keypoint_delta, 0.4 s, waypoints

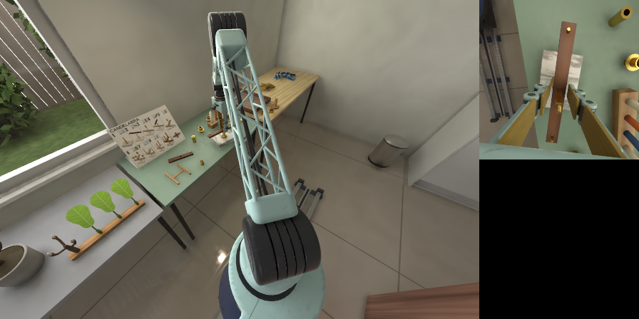R -126 737 1042, 0 100 0, -64 0 77, 41. Base. Camera 1602, 0 73 69, 100 0 0

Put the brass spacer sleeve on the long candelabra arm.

R500492500509500489491500511
